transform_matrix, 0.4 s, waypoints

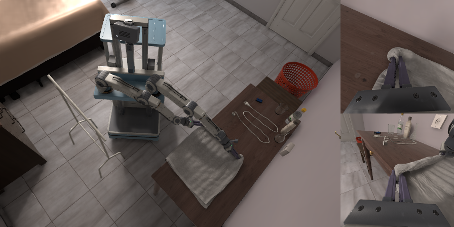R 481 595 134, -9 95 -30, 99 11 8, 7. L 747 855 135, 47 71 -53, 88 -35 31, 7. Camera 1267 171 1619, -50 9 -86, -1 99 11
right matrix: -0.110 0.990 -0.085 0.481 0.295 0.115 0.949 0.595 0.949 0.079 -0.305 0.134; gripper: 0.007
left matrix: -0.031 0.884 0.467 0.747 0.610 -0.353 0.709 0.855 0.792 0.307 -0.528 0.135; gripper: 0.007

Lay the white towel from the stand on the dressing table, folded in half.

right matrix: -0.111 0.990 -0.087 0.479 0.294 0.117 0.949 0.595 0.949 0.079 -0.304 0.133; gripper: 0.006
left matrix: -0.032 0.884 0.466 0.747 0.610 -0.352 0.710 0.855 0.792 0.307 -0.528 0.134; gripper: 0.008
